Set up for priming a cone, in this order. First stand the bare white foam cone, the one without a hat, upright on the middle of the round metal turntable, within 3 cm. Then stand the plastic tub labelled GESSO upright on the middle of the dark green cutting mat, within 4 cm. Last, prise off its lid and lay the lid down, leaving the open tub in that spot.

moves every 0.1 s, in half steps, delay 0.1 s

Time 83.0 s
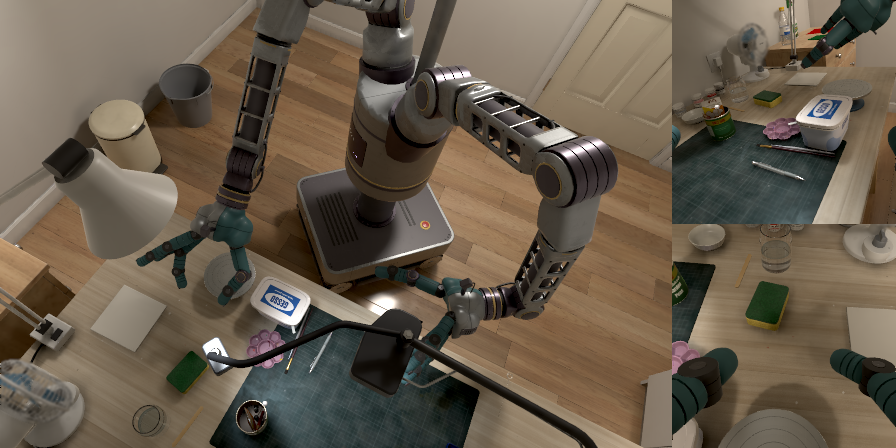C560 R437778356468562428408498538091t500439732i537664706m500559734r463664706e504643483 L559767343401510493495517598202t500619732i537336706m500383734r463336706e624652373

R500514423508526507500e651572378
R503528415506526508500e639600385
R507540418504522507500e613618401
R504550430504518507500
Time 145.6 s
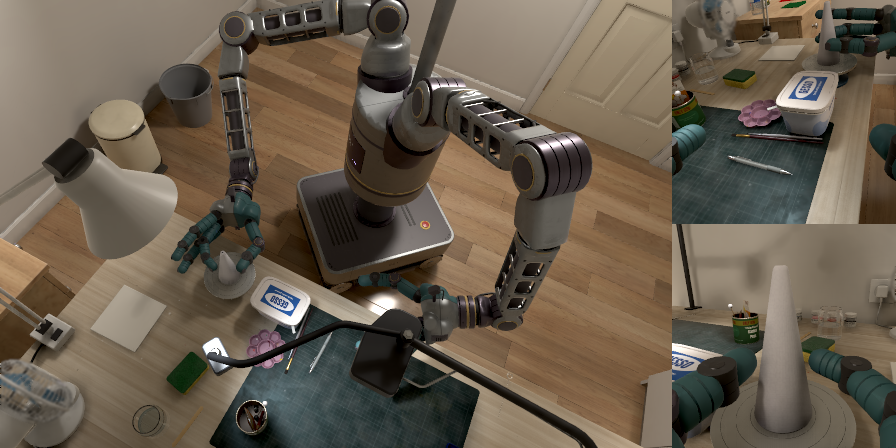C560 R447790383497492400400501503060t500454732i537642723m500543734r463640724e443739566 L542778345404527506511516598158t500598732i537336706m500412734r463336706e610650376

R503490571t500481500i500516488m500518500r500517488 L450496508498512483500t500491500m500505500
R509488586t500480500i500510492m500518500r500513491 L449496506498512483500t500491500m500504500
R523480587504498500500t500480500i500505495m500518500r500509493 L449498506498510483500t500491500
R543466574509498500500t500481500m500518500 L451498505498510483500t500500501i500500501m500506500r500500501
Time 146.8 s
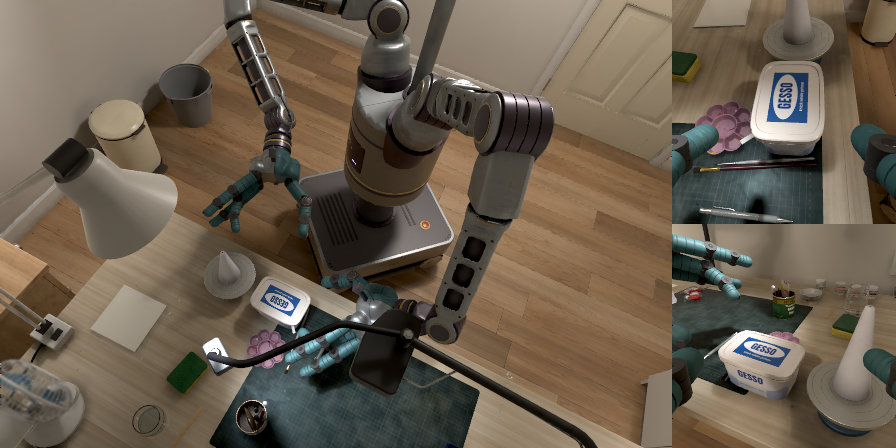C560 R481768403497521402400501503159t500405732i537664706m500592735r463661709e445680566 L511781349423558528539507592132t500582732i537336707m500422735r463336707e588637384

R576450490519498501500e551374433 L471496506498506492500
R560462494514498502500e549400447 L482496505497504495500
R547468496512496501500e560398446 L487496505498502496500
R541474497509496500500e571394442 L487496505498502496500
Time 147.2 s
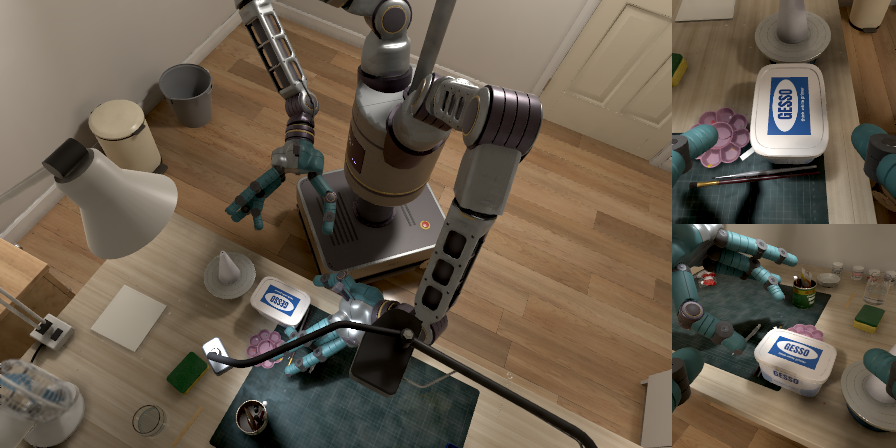C560 R496760401497533406400500503159t500405732i537664706m500592735r463661710e457656554 L505781350428562531544505590133t500582732i537336707m500422735r463336707e584636385

R531476495507498501500e573404446 L488496502498502496500
R519484497e550440462
R507490501503500501500e523474484 L496496505
Re506494495 L499496503500500500500
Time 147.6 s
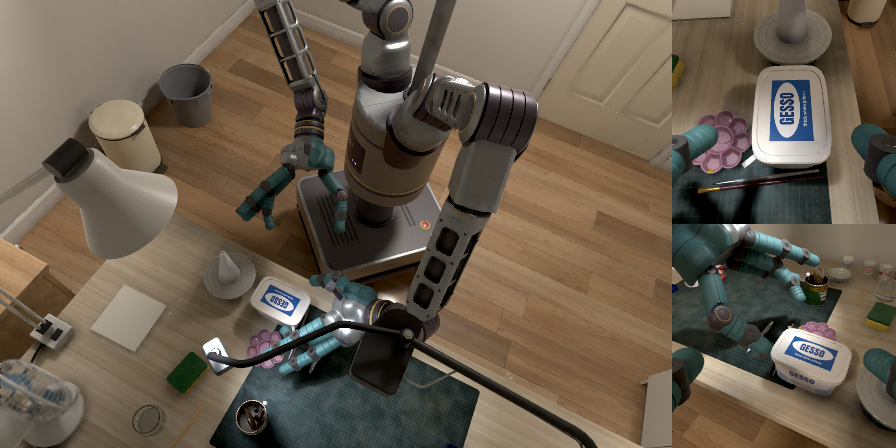C560 R502757399498537407400500502159t500405732i537664706m500592735r463661710e467642546 L503781350430564532545504589133t500582732i537336707m500422735r463336707e583635386

hold
hold
R503496501
hold
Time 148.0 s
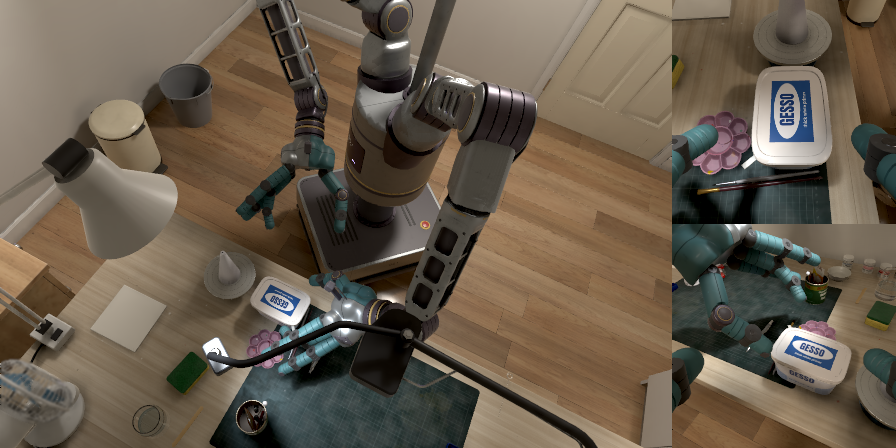C560 R502757400498537407400500502159t500405732i537664706m500592735r463661710e468642546 L503781350430564532545504589133t500582732i537336707m500422735r463336707e583636386

L502494504
R503496501 L503492505
hold
R504496503
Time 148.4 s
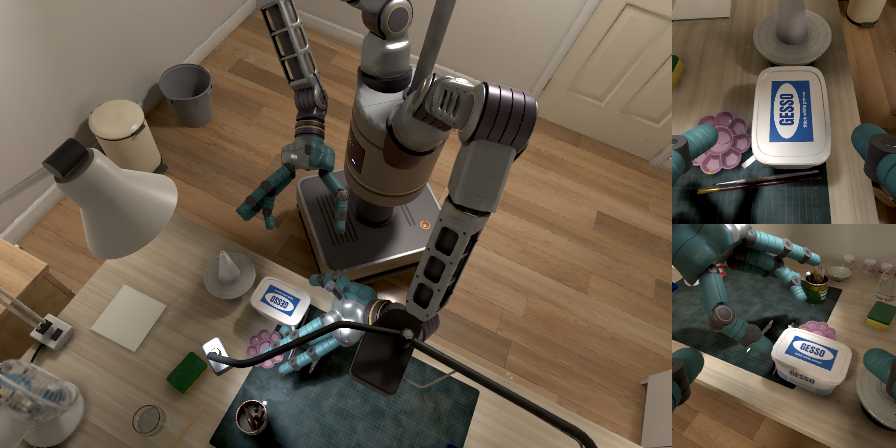C560 R502757399499537407400500502159t500405732i537664706m500592735r463661710e468642546 L503781350430564532545504589133t500582732i537336707m500422735r463336707e583635386

hold
hold
L491508509
L478524518
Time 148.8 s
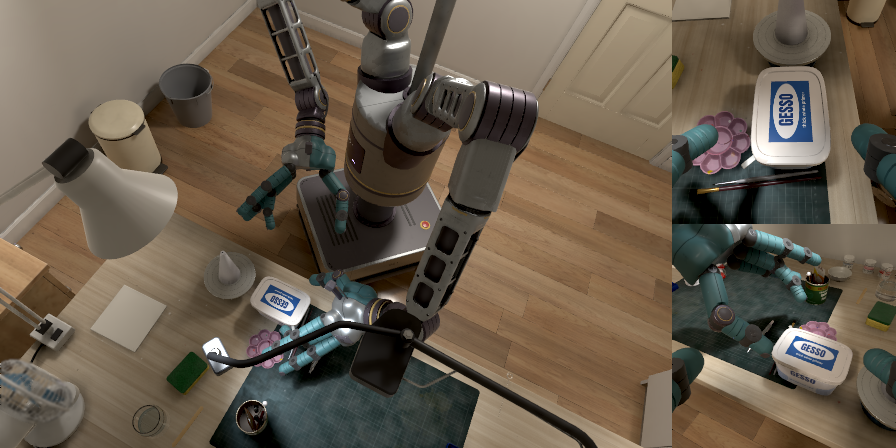C560 R502757399498537407400500502159t500405732i537664706m500592735r463661710e468642546 L502782350430564532545504589133t500582732i537336707m500421735r463336707e583636386

L465540527
L461548529
L465546527
L472542524
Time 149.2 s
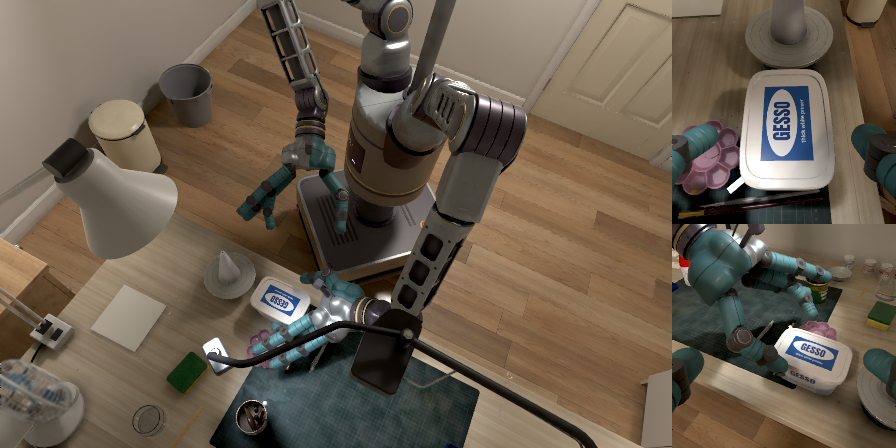C560 R502757399498537407400500502159t500405732i537664706m500592735r463661710e468642546 L494792356430564533545504589133t500582732i537336707m500421735r463336707e579641382

L475540517
L479538516
L483530511
L489520508
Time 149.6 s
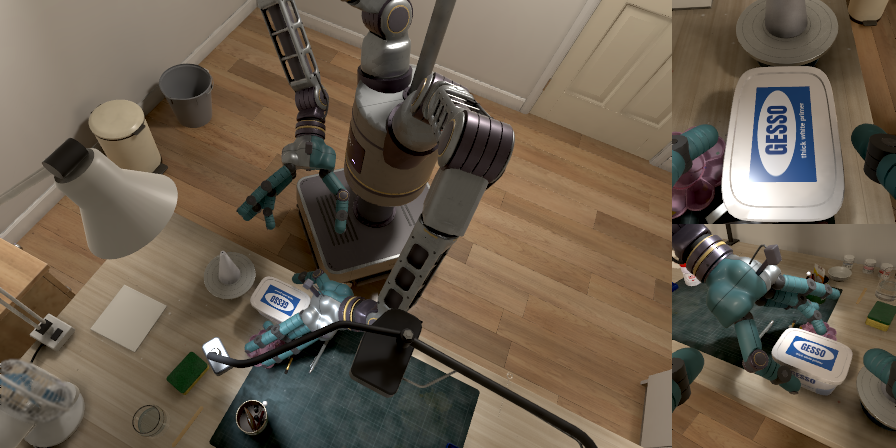C560 R502757399498537407400500502159t500405732i537664706m500592735r463661710e468641546 L489801359430564533545504589133t500582732i537336707m500421735r463336707e576647378

L496510505
hold
hold
hold
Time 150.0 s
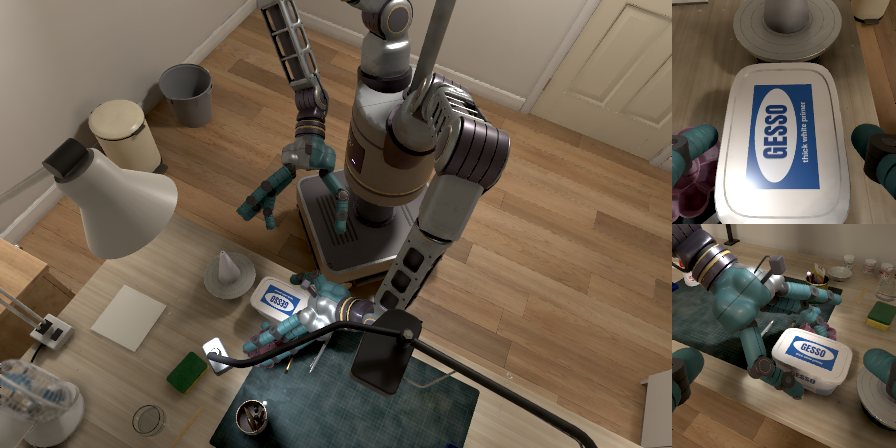C560 R502757399498537407400500502159t500405732i537664706m500592735r463661710e468642546 L489802359430564532545504589133t500582732i537336707m500421735r463336707e575648377

Lt500496500m500502500
Lt500490500m500508500
Lt500488500m500511500
Lm500512500
Lt500494500m500512500
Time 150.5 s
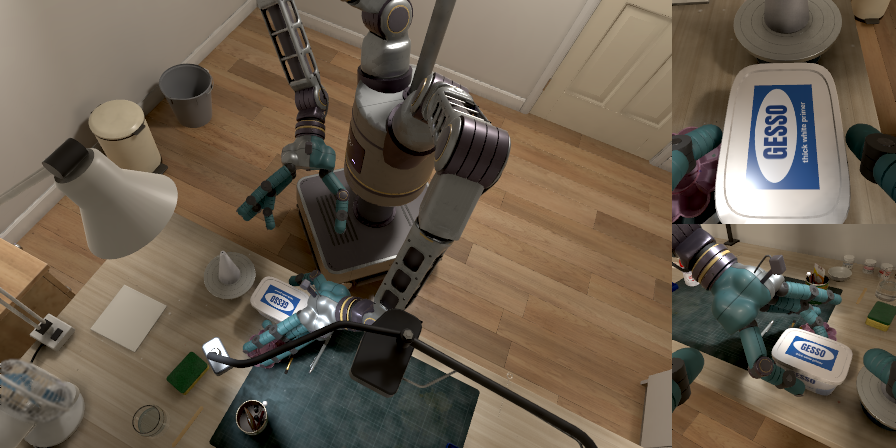C560 R502757399498537407400500502159t500405732i537664706m500592735r463661710e468642546 L489802359430564532545504589115t500573732i537336707m500430735r463336707e575648377

Lt500496500m500512500
Lt500493500m500512500
Lt500489500m500505500
Lt500489500m500499500
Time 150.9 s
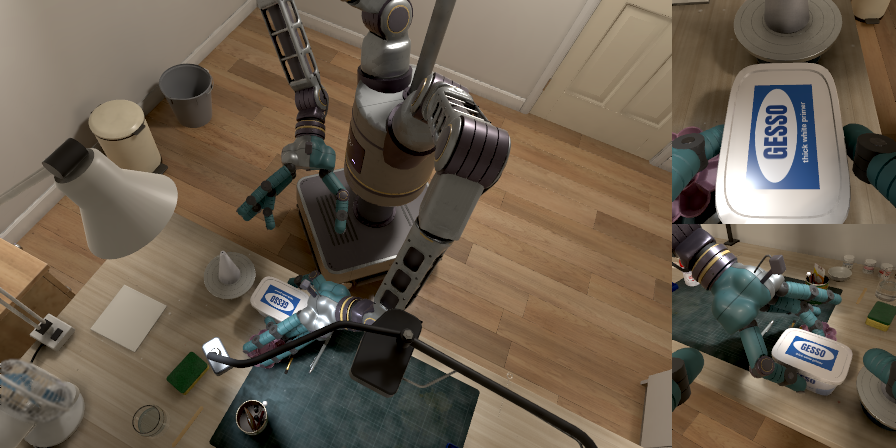C560 R502757399498537407400500502159t500405732i537664706m500592735r463661710e468642546 L489802359430564532545504589097t500567732i537336707m500442735r463336707e575648377

Lt500495500
Lt500495499i500504503m500514498r500504503
Lt500489498i500510508m500527495r500510508
L501492502t500482496i500510508m500535492r500510508
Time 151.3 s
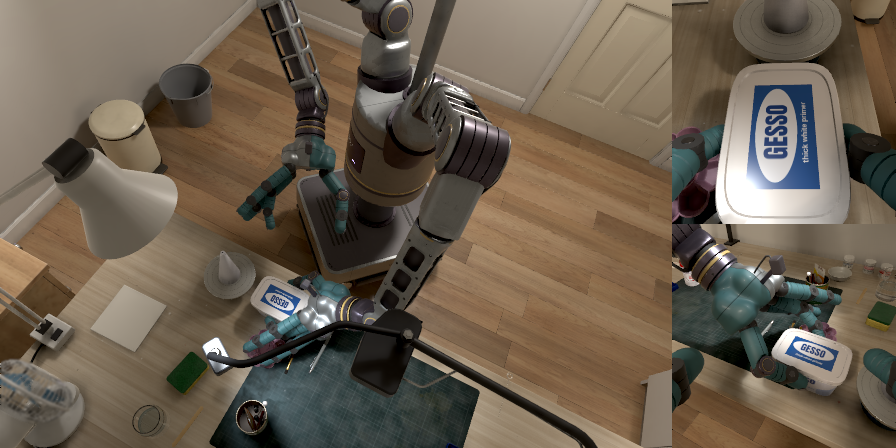C560 R502757399498537407400500502159t500405732i537664706m500592735r463661710e468642546 L489802359430564532545504589092t500562732i537339709m500442735r463339709e575648377

L504472500i500510508m500532493r500510508
R502498499 L508448494t500480497i500510507m500533493r500510507
R508506485498498501500e503506467 L518430479500496500500i500511507r500511507
R515518463499494503500e511508438 L533430467500492500500i500511507r500511507
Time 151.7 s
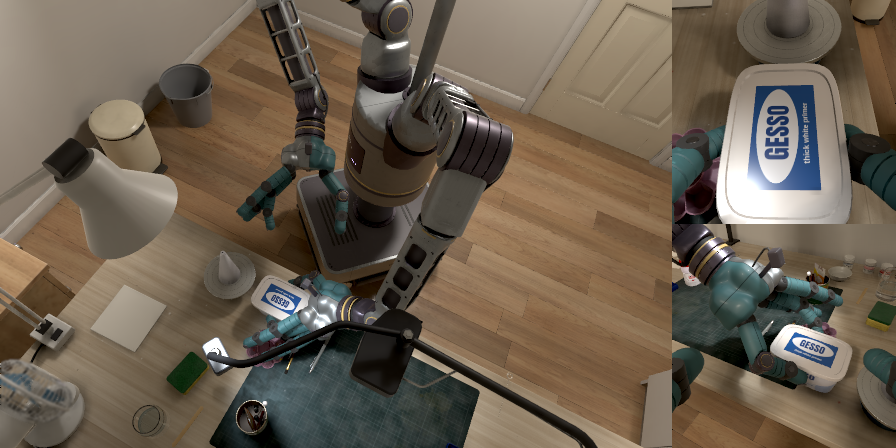C560 R502757399499537407400500502159t500405732i537664706m500592735r463661710e468642544 L490796358430564531544504590086t500560731i537352719m500446734r463352719e577642381

R523530436497490504500e518516409 L552450444500482500500i500511507r500511507
R530538419498490505500e512534401 L563474427501476502500i500511506r500511506
R533544413498488505500 L572490417502472504500i500511506r500511506
R533542411497488504500 L572492417500472504500i500511506r500511506
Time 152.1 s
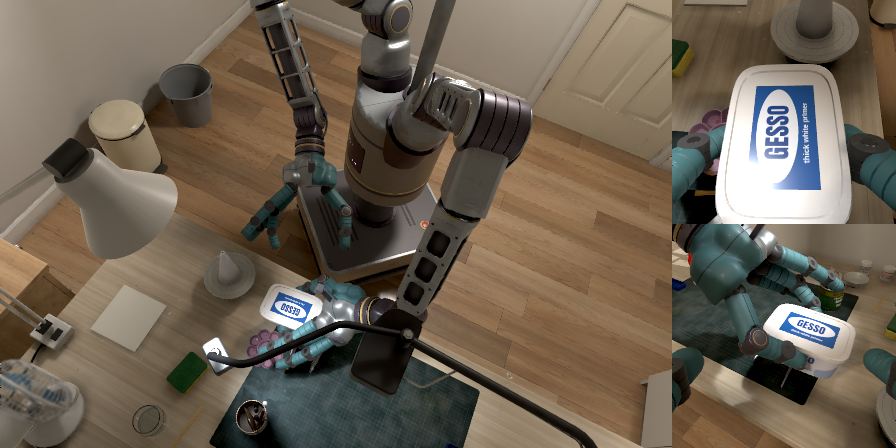C560 R507765384505535407400498494159t500405732i537664706m500592735r463661710e469649526 L500789344426564521531504595085t500559731i537366727m500446734r463366727e584638383

R532542411497488504500e498570418 L573494419499472503500
R534542410497488506500e500574421 L572492417499470503500
R533544408497488506500e501578425 L572494417501470502500
R533544408496488505500e505580427 L573494419501470502500
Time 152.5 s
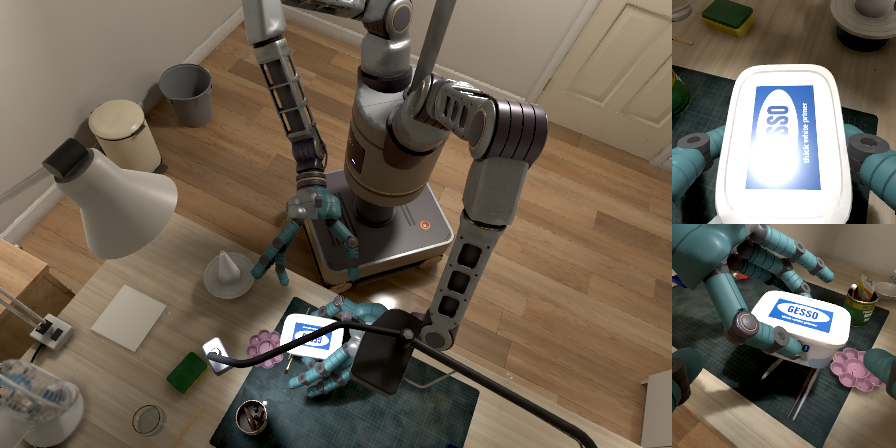C560 R514775364514534407402494483159t500405732i537664706m500592735r463661710e468665510 L515788325422563505510504599085t500559731i537374732m500446734r463374732e591640382

R532542409497488504500e509582430 L570494418498470501500
R532542411497488504500e511588434 L572492417498470501500
R532542409496488505500e514590436 L571492420498470501500
R533542411496488505500e518596439 L569496421498472501500
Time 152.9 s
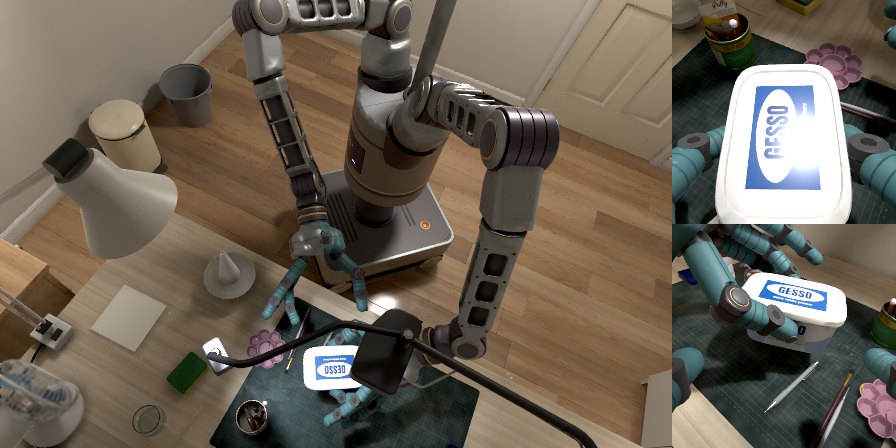C560 R521785343522532408404491473159t500405732i537664706m500592735r463661710e470683497 L530789307423562489489503599085t500559731i537375732m500446734r463375732e596642380

R530540415496490505500e520594447 L561510427498476501500
R526534425497492504500e519594454 L552526439498482501500
R521524444497494504500e516574467 L535530459
R511512465e513552477 L520522478
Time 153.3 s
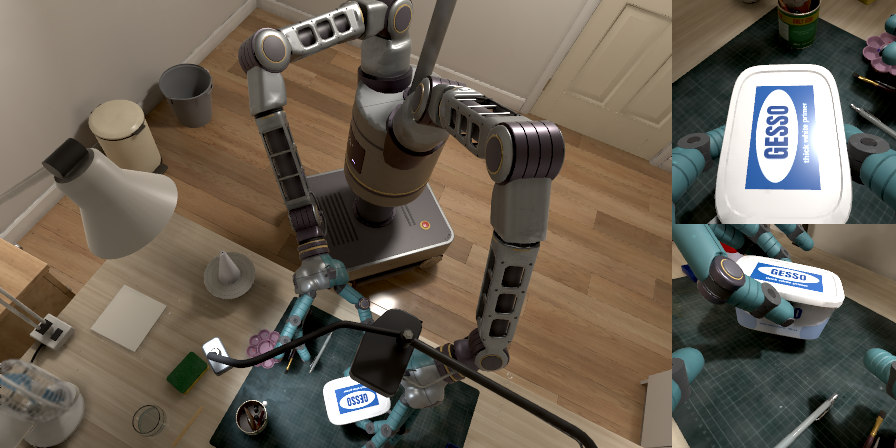C560 R528794325530531410407487465159t500405732i537664706m500592735r463661710e472702489 L542793291425562478474503596085t500559731i537375732m500446734r463375732e599649375

R504502487498500501500e510524486 L509508495497496499500
Re507508492 L504498503
L502490504497498499500
hold
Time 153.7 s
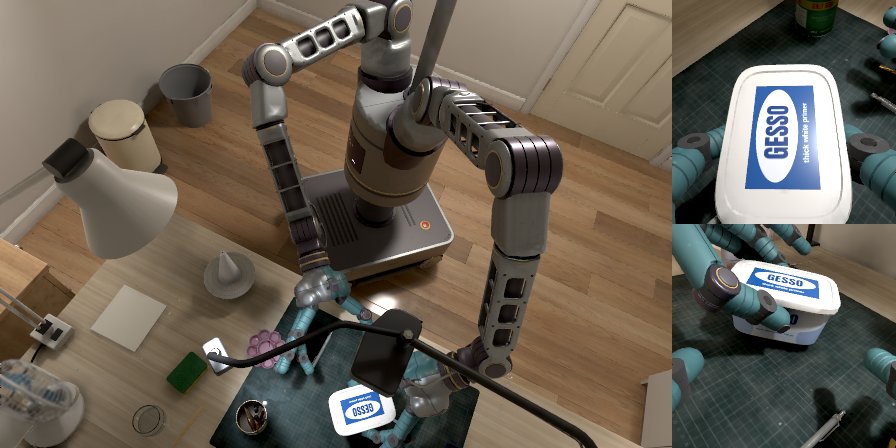C560 R529796322531531410408486464159t500405732i537664706m500592735r463661710e473705488 L544796289425562476472504596085t500559731i537375732m500446734r463375732e599651374

R503494501
hold
L499494503
L497492504
